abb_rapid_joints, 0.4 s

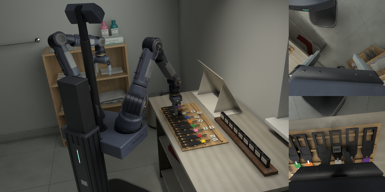R joints -20 38 -38 113 5 32 30, 416 -268 45, 0 0 -100, 71 70 0, 35. L joints -2 0 3 107 -21 76 10, 357 267 272, 0 0 -100, 0 100 0, 110. Torso joints 505. Base. Camera -1050 -1055 955, 74 52 -43, 54 -84 -8
T_ROB_R: MoveAbsJ [-20.4,37.6,-38.3,112.7,5.0,32.2,30.4], vmax, fine, tool0;
T_ROB_R: g_MoveTo 34.6;
T_ROB_L: MoveAbsJ [-1.5,-0.4,2.5,107.3,-20.6,75.5,9.7], vmax, fine, tool0;
T_ROB_L: g_MoveTo 110.0;
Set_torso [505.2];
Set_base [0.0,0.0,0.0];

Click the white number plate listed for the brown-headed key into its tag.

T_ROB_R: MoveAbsJ [-14.5,39.6,-37.7,100.2,5.6,41.1,28.0], vmax, fine, tool0;
T_ROB_L: MoveAbsJ [-1.5,-0.3,2.5,107.3,-20.6,75.5,9.7], vmax, fine, tool0;
Set_base [-0.1,-0.1,0.0];
